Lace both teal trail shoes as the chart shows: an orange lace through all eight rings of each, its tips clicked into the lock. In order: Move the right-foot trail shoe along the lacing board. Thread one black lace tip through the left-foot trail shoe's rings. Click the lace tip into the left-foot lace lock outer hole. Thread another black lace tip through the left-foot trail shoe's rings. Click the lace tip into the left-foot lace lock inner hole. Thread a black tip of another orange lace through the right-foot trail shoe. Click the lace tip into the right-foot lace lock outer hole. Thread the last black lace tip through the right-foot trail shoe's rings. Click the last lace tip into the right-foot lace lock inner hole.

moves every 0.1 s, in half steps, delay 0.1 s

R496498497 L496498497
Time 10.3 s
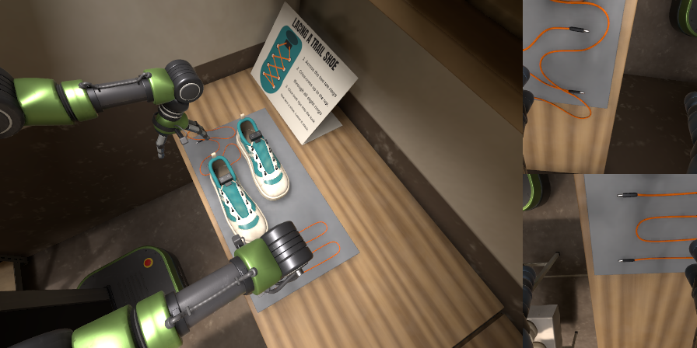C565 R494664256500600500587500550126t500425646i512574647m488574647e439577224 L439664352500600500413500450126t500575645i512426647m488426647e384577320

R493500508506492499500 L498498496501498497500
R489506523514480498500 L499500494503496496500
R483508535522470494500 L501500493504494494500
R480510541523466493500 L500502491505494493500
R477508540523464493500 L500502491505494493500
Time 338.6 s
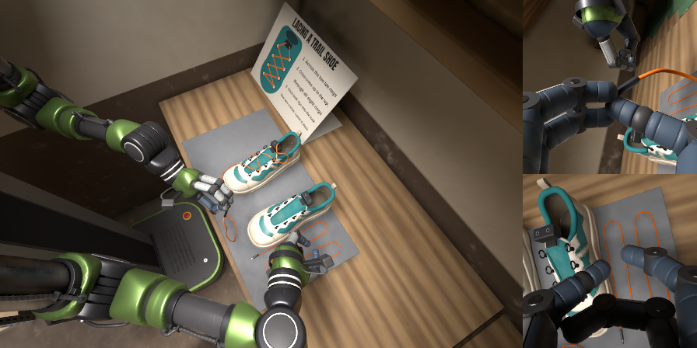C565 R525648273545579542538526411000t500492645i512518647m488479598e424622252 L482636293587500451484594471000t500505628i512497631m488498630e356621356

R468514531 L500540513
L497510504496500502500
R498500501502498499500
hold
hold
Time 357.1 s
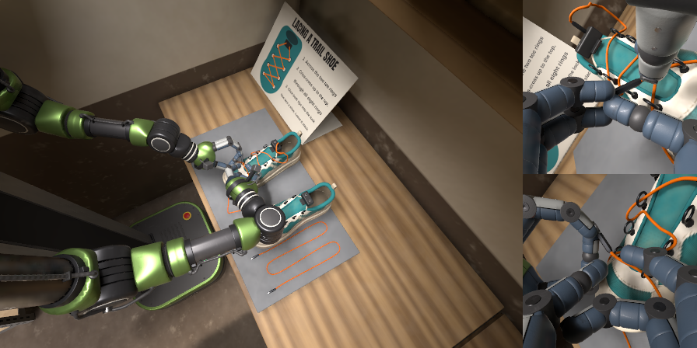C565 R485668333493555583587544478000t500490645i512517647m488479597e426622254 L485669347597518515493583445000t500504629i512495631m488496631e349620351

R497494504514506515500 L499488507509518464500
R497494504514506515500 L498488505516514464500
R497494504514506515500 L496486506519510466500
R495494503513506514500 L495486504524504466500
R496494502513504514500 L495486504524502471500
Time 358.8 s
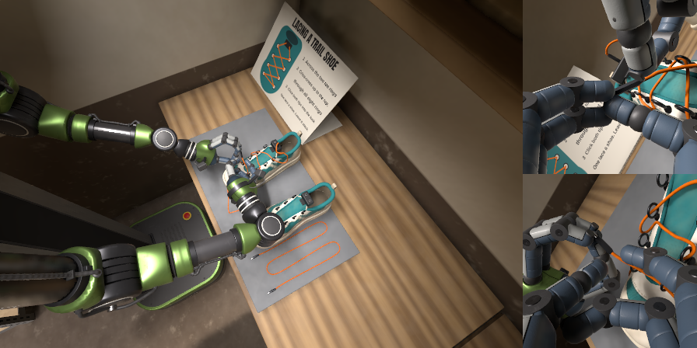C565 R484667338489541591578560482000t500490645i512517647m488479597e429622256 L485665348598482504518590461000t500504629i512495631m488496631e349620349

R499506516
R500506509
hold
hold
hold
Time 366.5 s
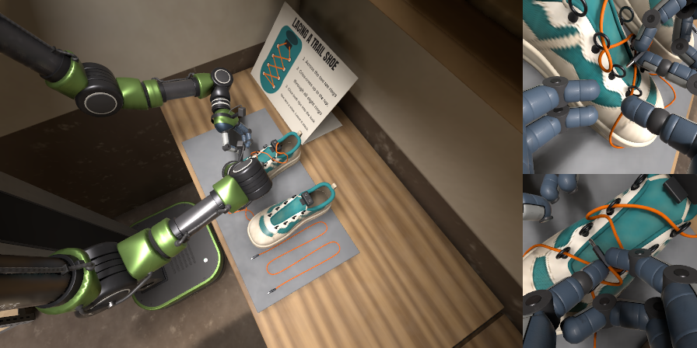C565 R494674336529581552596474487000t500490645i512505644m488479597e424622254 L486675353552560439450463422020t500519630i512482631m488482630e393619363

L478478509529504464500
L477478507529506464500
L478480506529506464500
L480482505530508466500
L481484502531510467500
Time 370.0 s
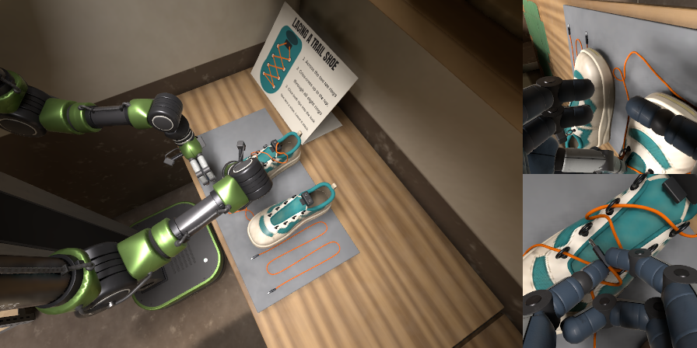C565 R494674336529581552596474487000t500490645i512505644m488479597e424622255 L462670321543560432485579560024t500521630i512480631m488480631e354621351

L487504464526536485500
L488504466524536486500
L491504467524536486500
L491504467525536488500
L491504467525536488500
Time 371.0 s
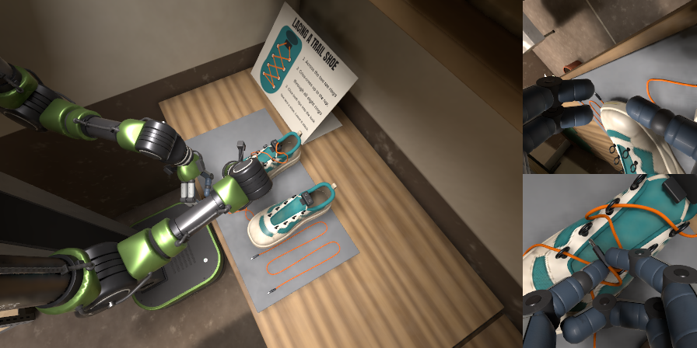C565 R494674336529581552596474487000t500490645i512505644m488479597e424622255 L457673307521578441538549578024t500521630i512480631m488480631e358622355

L495504471526536490500
L500506478526536490500
L506508486526536490500
L511510490526536490500
L517510498527536491500
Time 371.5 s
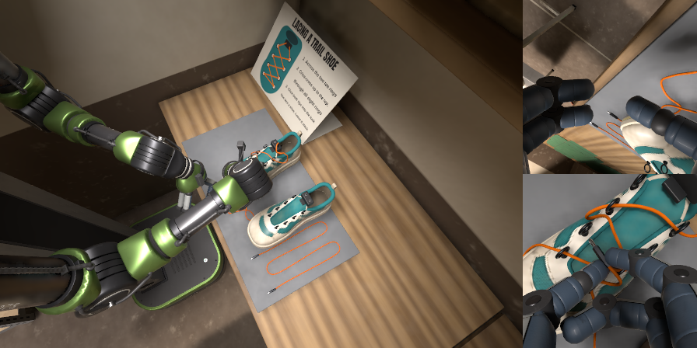C565 R494674336529581552596474487000t500490645i512505644m488479597e424622255 L457675303512587453561530573024t500521630i512480631m488480631e362622354

L519512502529538491500
L520514506529538491500
L520514506529536491500
L521514507527536491500
L521514507527536491500
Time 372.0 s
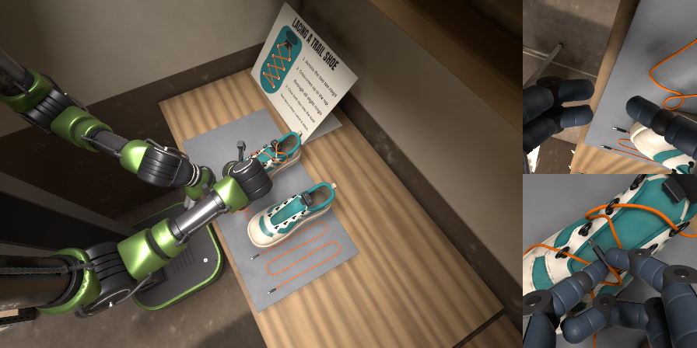C565 R494674336529581552596474487000t500490645i512505644m488479597e424622255 L462678304508595470581512558024t500521630i512480631m488480631e367622352

L521514507527536491500
L520514506527534491500
L513508505520524495500
hold
L500500500
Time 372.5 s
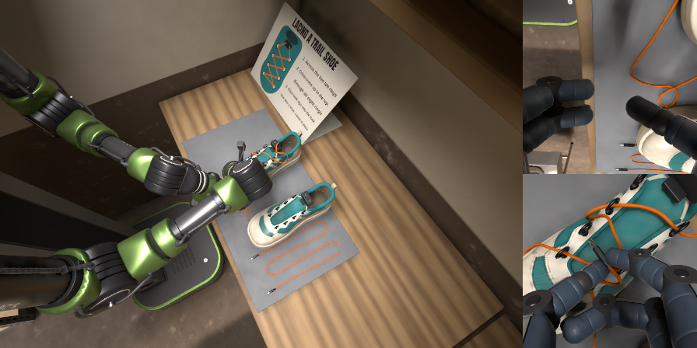C565 R494674336529581552596474487000t500490645i512505644m488479597e424622255 L466680306507598484592500540024t500521630i512480631m488480631e371622350

hold
hold
L504506505510510497500
L513512509520522495500
L520518515529530495500
L524520517531534494500
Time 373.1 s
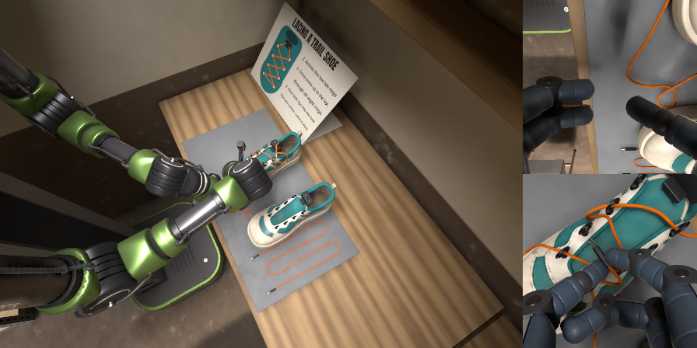C565 R494674336529581552596474487000t500490645i512505644m488479597e424622255 L467681306507599488594498535024t500521630i512480631m488480631e372622349

L524522517531534496500
L522522518531532496500
L515516513522522496500
hold
hold
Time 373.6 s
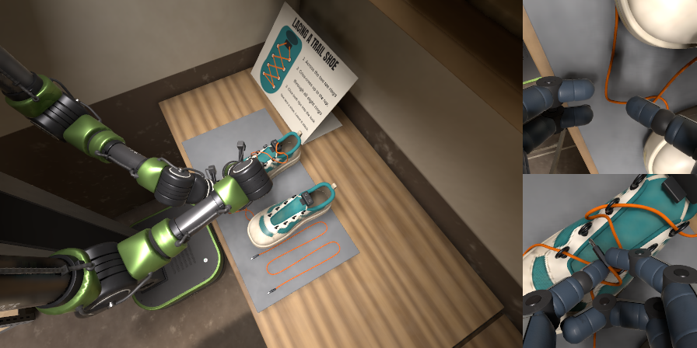C565 R494674336529581552596474487000t500490645i512505644m488479597e424622255 L472686311510599509599489510024t500521630i512480631m488480631e375622347

L496500502500500500500
hold
hold
hold
hold
L498512501
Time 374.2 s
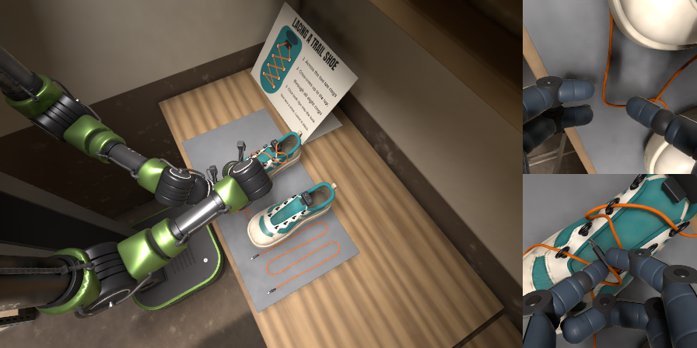C565 R494674336529581552596474487000t500490645i512505644m488479597e424622255 L472686311510599510599489510024t500521630i512480631m488480631e375622347

L496528502
L497540504
L497540504
L497536504
L499532503
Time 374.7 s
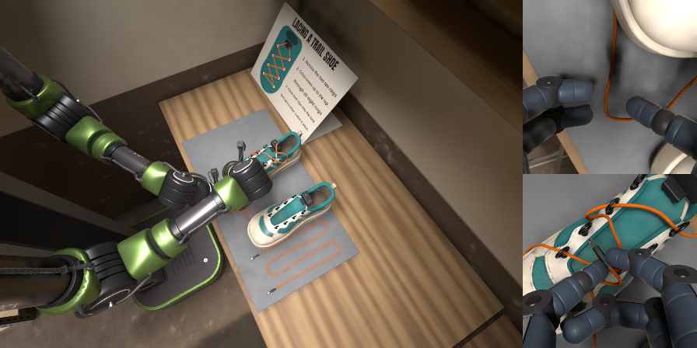C565 R494674336529581552596474487000t500490645i512505644m488479597e424622255 L472693312510599510599489510024t500521630i512480631m488480631e376622347

L499526503
L499520503
L498512501
hold
hold
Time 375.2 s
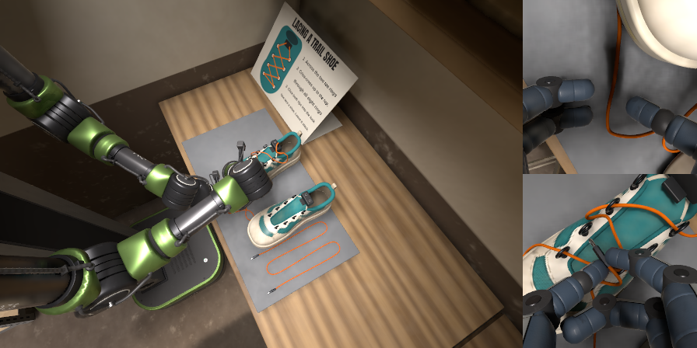C565 R494674336529581552596474487000t500490645i512505644m488479597e424622255 L472697312510599510599489510024t500521630i512480631m488480629e377622346

Lm500500502
hold
Lt500496500i500504500m500503502
Lt500495500i500505500
Lt500495500i500505500m500504501
Lt500495500i500505500m500504501
Lt500495500i500505500m500504501
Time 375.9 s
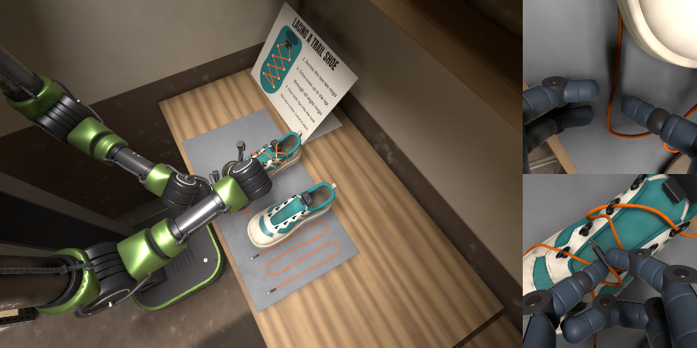C565 R494674336529581552596474487000t500490645i512505644m488479597e424622255 L472697312510599509599490509016t500516630i512485631m488481630e377622346

Lt500495500i500505500m500504501
Lt500495500i500505500m500499501
Lt500495500i500505500
Lt500495500i500505500
Lt500499499i500501499m500500501
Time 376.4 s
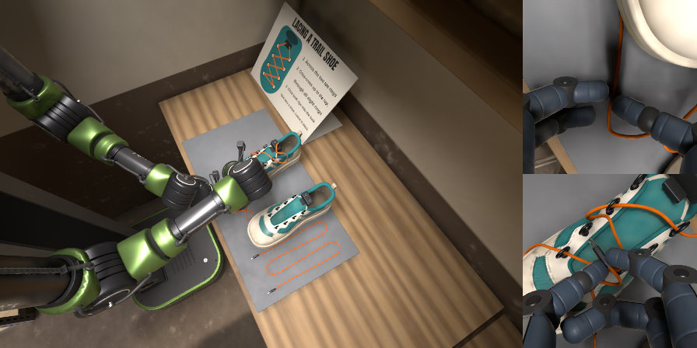C565 R494674336529581552596474487000t500490645i512505644m488479597e424622255 L472697312510599509599489509005t500509630i512492631m488482629e377622346

Lt500498498i500502498m500503500
Lt500496497i500503498m500505500
Lt500494497i500505498m500506499
hold
Lm500504500
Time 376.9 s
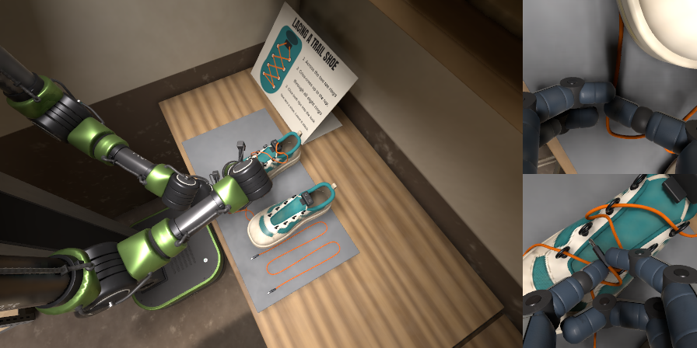C565 R494674336529581552596474487000t500490645i512505644m488479597e424622255 L472697312510599509599489510000t500504627i512496629m488486628e377622346

Lt500497499i500503499m500503500
hold
Lt500497498i500504498m500502500
Lt500496498
Li500504498
L496498500m500501500
L489492501i500504498
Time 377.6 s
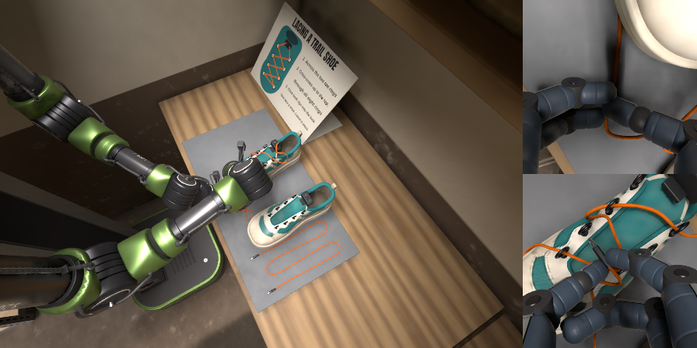C565 R494674336529581552596474487000t500490645i512505644m488479597e424622255 L472697312510599510599489510000t500503627i512496629m488490628e377622346

L481482502
L467472509i500505498m500501500
L452468516
L441464524
L434462529i500505498
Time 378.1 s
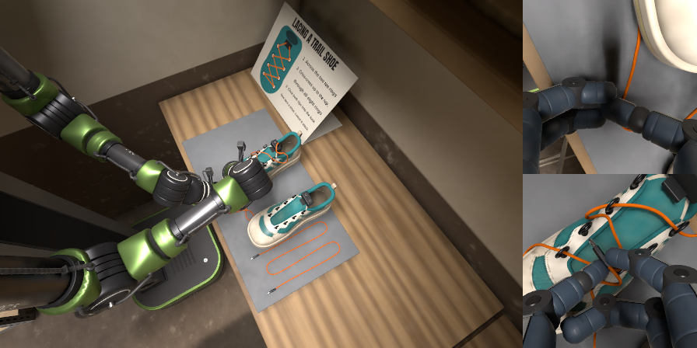C565 R494674336529581552596474487000t500490645i512505644m488479597e424622255 L465692314510599510599489510000t500502627i512496630m488491628e369622351

L437456535t500500501i500502500m500498501
L443450539500502500500t500501501i500501500m500497501
L451442541t500501501
L458438542m500499501
L462436545
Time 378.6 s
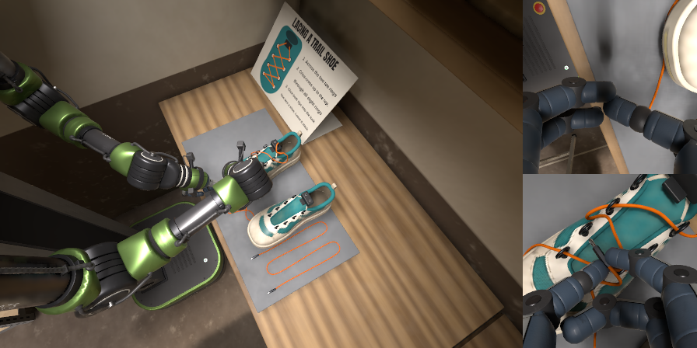C565 R494674336529581552596474487000t500490645i512505644m488479597e424622255 L454683321510599509599489509000t500504628i512496631m488488629e358621357

L465434543
L469430537503500501500
L475424532
L480420523
L486418518501498502500
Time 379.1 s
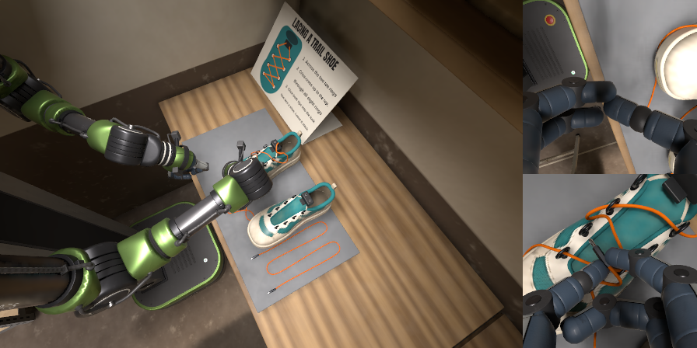C565 R494674336529581552596474487000t500490645i512505644m488479597e424622255 L448668330510599510599489509000t500504629i512496631m488488630e348619361

L489416514
L491416513
L491414513
L491420513500500500500
L493442508
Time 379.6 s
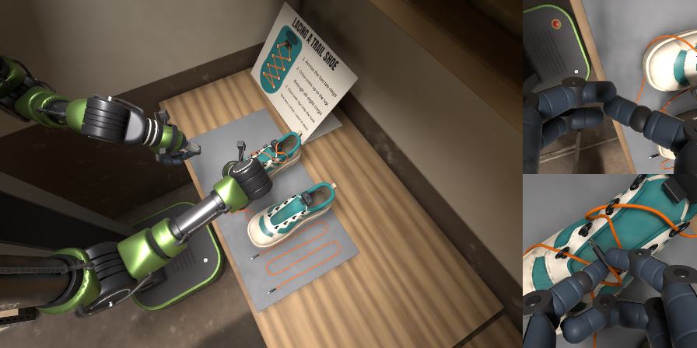C565 R494674336529581552596474487000t500490645i512505644m488479597e424622255 L446650333510599510599490509000t500504629i512496631m488488630e347619361

L495470504
hold
hold
hold
R497496499494504512500t500504500i500499500 L510528484499504503500t500501500i500500499m500499500
R498494501490508525500t500506500 L523556469497506504500t500507501i500494500m500496501
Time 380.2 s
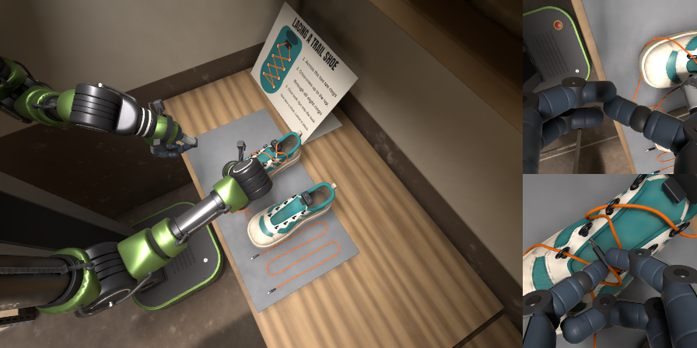C565 R494674336529581552596474487000t500490645i512505644m488479597e424622255 L445645334509599510599490509000t500504629i512496631m488488630e348619360

R501492502485510534500t500507499i500498499 L536578458498510505500t500514501i500487500m500493501
R503492501484508536500t500508498i500495498 L539584457498510505500t500514500i500487500m500493500
R503494501487506528500t500507496i500493496 L539584457498510505500t500511500i500489500m500495500
R500496500492504520500t500505496i500490495 L536586456495508504500
L536584454495506504500
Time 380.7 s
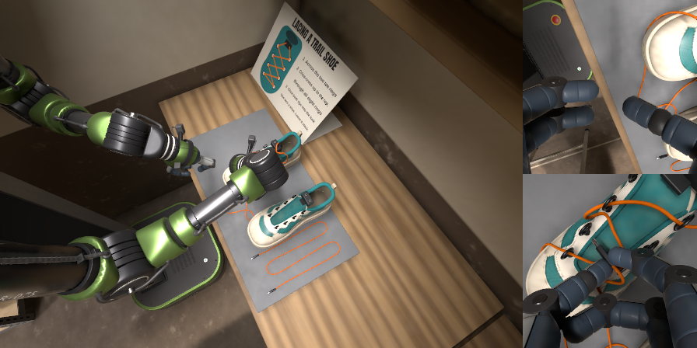C565 R494673336513590542598494482000t500494645i512507645m488479598e432621260 L453661326506600508600494503021t500520629i512482630m488481630e354621358

L534584455494506505500
R497498499 L536582456494506505500
L540580459494506505500
L542566467
L539552475496502502500
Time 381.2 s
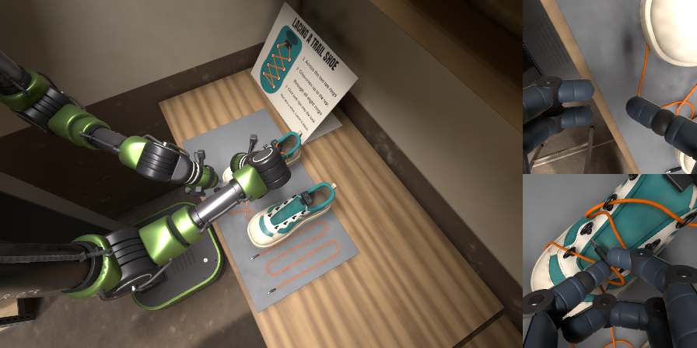C565 R494672336511591541598497482000t500493644i512506645m488479597e434621261 L462681316501600504600499498024t500521629i512480630m488480630e367622352

L536538483496500500500
L535532485494498501500
L538528486
L536526487496496500500
L525518492
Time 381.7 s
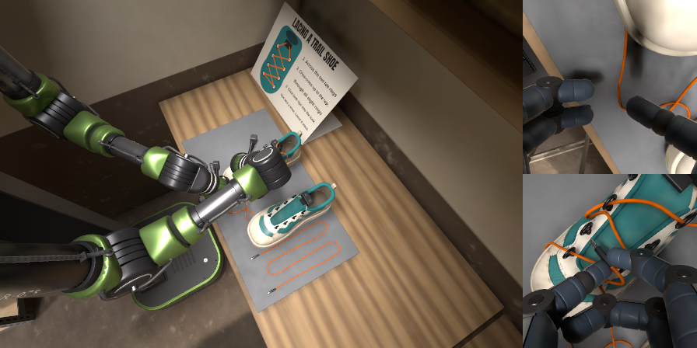C565 R494672336511591541598497482000t500493644i512506645m488479597e434621261 L470688312500600501600500499024t500521629i512480630m488480630e375622348

hold
L502502499
L497498499500500500500
hold
hold
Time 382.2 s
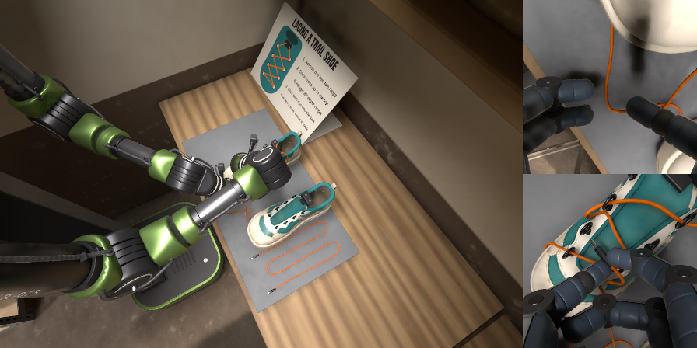C565 R494672336511591541598497482000t500493644i512506645m488479597e434621261 L472689312500600500600500500024t500521629i512480630m488480630e377622347

L496514500
L496528500
L494536501
L495534503
L495528503
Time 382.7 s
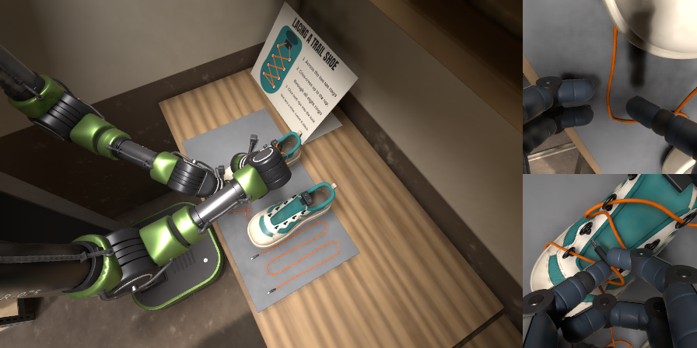C565 R494673336511591541598497482000t500493644i512506645m488479597e434621261 L472695312500600500600500500024t500521629i512480630m488480630e377622347

L496522502
hold
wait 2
Lt500496500i500504500m500504500
Li500505500m500505500
Lt500496500m500505500
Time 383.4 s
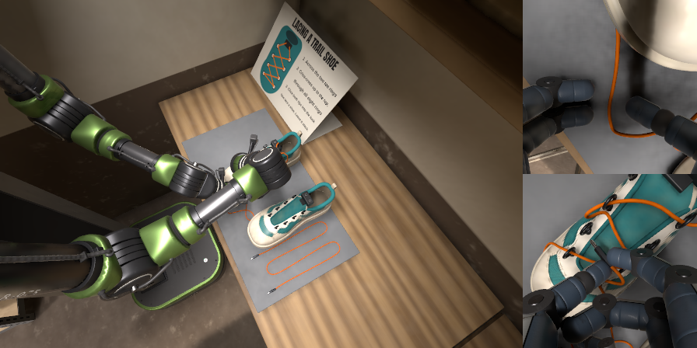C565 R494673336511591541598497482000t500493644i512506645m488479597e434621261 L471697312500600500600500500022t500520629i512481630m488481630e377622347

Lt500496500i500505500m500505500
Lt500496500i500505500m500505500
Lt500496500i500505500m500505500
Lt500496500i500505500m500505500
Lt500496501i500505500m500505500
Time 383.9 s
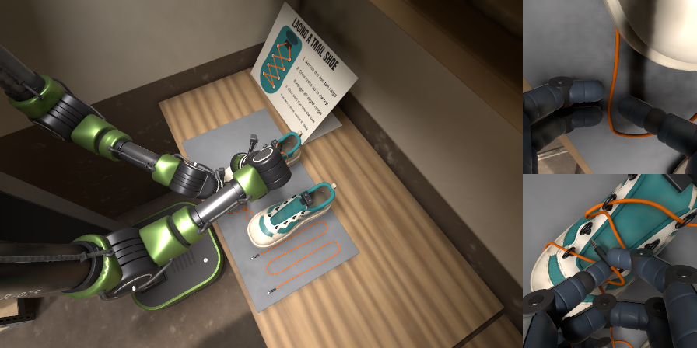C565 R494673336511591541598497482000t500493644i512506645m488479597e434621261 L471697312500600500600500500009t500514629i512488630m488489631e377622347

Lt500496501i500505500m500505500
Lt500496500i500505500m500505500
L497502499t500495500m500503500
Lt500495500i500505500m500505500
Lt500495500i500505500m500505500
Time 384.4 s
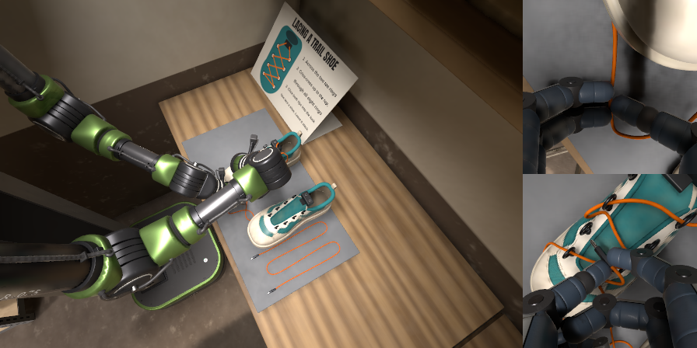C565 R494673336511591541598497482000t500493644i512506645m488479597e434621261 L471697312500600500600500500000t500509629i512494631m488495631e377622347

Lt500495500i500505500
Lt500495500i500500499
Lt500497498i500503498m500503498
L500502500t500495496i500505497m500505496
L500498500t500494495i500506497m500507496
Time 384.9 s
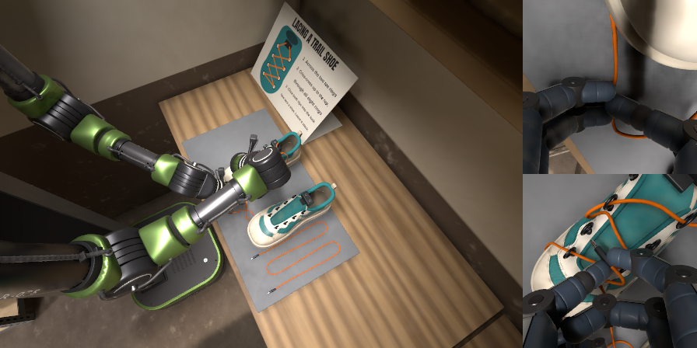C565 R494673336511591541598497482000t500493644i512506645m488479597e434621261 L471697312500600500600500500000t500505630i512496631m488496632e377622347

L500490500i500506497
L497484499
L491480500t500495497
L486482502
L482482504
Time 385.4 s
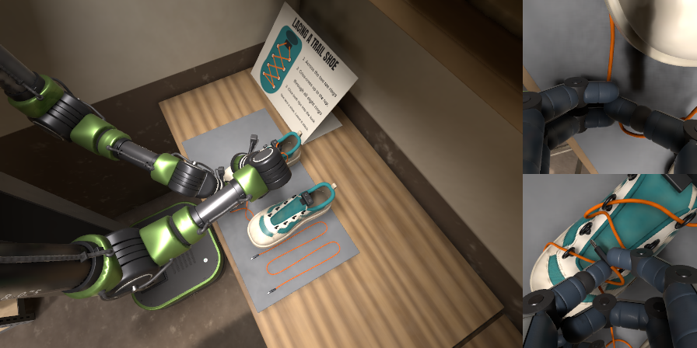C565 R494673336511591541598497482000t500493644i512506645m488479597e434621261 L471695312500600500600500500000t500504629i512498630m488498631e376622348

hold
hold
L497498499
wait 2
Lt500501501i500498501m500498500
hold
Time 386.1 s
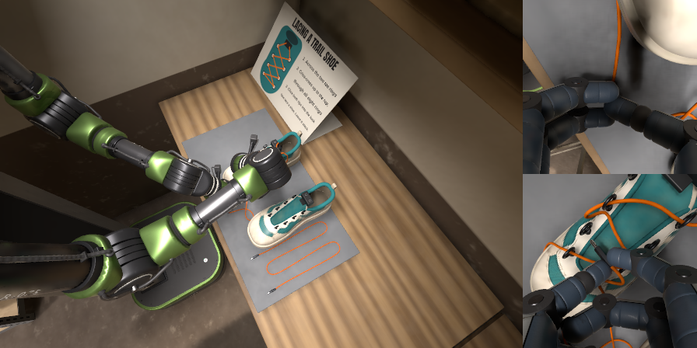C565 R494673336511591541598497482000t500493644i512506645m488479597e434621261 L469693312500600500600500500000t500504629i512498630m488498631e374622348

Li500499500
Lt500499499
hold
Lm500501499
Li500501499
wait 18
L496496500494488501500
L492492497487474502500t500502500i500498500m500498500
L488490497482462504500t500509500i500491500m500491500
